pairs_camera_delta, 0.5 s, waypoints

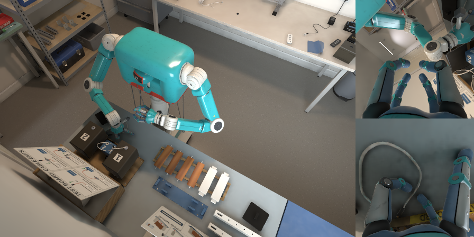R -397 105 1502, -3 53 85, -8 84 -53, 19, tips 0 -16 110, 95 0 110, 0 16 110, -97 0 107. L -237 -38 1257, -93 -29 24, 11 39 91, 29, tips 0 21 123, 22 0 123, 0 -21 123, -22 0 123. Base. Camera 1337, 2 -53 -85

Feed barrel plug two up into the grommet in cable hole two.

R: position x=+0 y=+0 z=+1 rotation rx=+0.2 ry=+0.0 rz=+0.1 grip=-15 thumb thumb_x=+0 thumb_y=+8 thumb_z=+1 index index_x=+2 index_y=+0 index_z=-1 middle middle_x=+0 middle_y=-8 middle_z=+1 ring ring_x=+1 ring_y=+0 ring_z=+1 | L: position x=+0 y=+0 z=+0 grip=+1 thumb thumb_x=+0 thumb_y=+0 thumb_z=+0 index index_x=+0 index_y=+0 index_z=+0 middle middle_x=+0 middle_y=-1 middle_z=+0 ring ring_x=-1 ring_y=+0 ring_z=+0
